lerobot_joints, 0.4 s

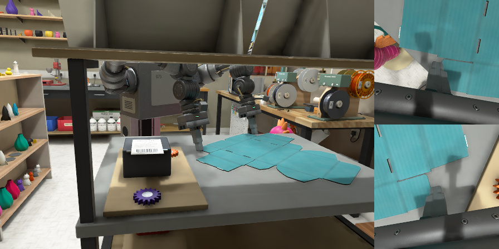R joints 117 27 -117 119 -66 -6 0, 538 -197 15, 35 0 -94, -3 -100 -1, 0. L joints 117 20 -117 115 -65 -4 0, 546 157 15, 35 0 -94, -2 -100 -1, 0. Torso joints 613. Base. Camera 1088 -805 289, -69 68 -23, 70 72 3
{"right_j1.pos": 117.4, "right_j2.pos": 27.3, "right_j3.pos": -117.3, "right_j4.pos": 118.6, "right_j5.pos": -65.7, "right_j6.pos": -6.1, "right_j7.pos": 0.2, "right_grip.pos": 0, "left_j1.pos": 117.0, "left_j2.pos": 20.3, "left_j3.pos": -116.9, "left_j4.pos": 114.6, "left_j5.pos": -65.3, "left_j6.pos": -4.5, "left_j7.pos": 0.4, "left_grip.pos": 0, "t1.pos": 613.3, "forward.pos": 0.0, "left.pos": 0.0, "turn_left.pos": 0.0}

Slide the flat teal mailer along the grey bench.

{"right_j1.pos": 117.2, "right_j2.pos": 27.9, "right_j3.pos": -117.7, "right_j4.pos": 118.4, "right_j5.pos": -66.0, "right_j6.pos": -5.6, "right_j7.pos": -0.8, "right_grip.pos": 0, "left_j1.pos": 116.5, "left_j2.pos": 21.1, "left_j3.pos": -116.9, "left_j4.pos": 114.4, "left_j5.pos": -64.6, "left_j6.pos": -4.3, "left_j7.pos": -0.7, "left_grip.pos": 0, "t1.pos": 612.8, "forward.pos": 0.0, "left.pos": 0.0, "turn_left.pos": 0.0}
